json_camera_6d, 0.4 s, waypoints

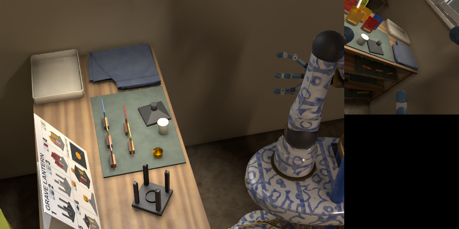R 380 -144 1821, -98 -7 17, 15 -86 48, 127, tips 0 -71 147, 62 35 147, -62 35 147. Base. Camera 2384, -1 -69 -73
{"arm": {"position": [0.380, -0.144, 1.821], "rotation": [-0.115, -0.502, -0.857, 0.147, -0.862, 0.485], "gripper": 0.127, "thumb": [0.000, -0.071, 0.147], "index": [0.062, 0.035, 0.147], "middle": [-0.062, 0.035, 0.147]}, "base": [0.000, 0.000, 0.000]}

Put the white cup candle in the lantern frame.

{"arm": {"position": [0.380, -0.144, 1.821], "rotation": [-0.115, -0.501, -0.858, 0.147, -0.862, 0.484], "gripper": 0.100, "thumb": [0.000, -0.061, 0.147], "index": [0.047, 0.027, 0.147], "middle": [-0.047, 0.027, 0.147]}, "base": [0.000, 0.000, 0.000]}
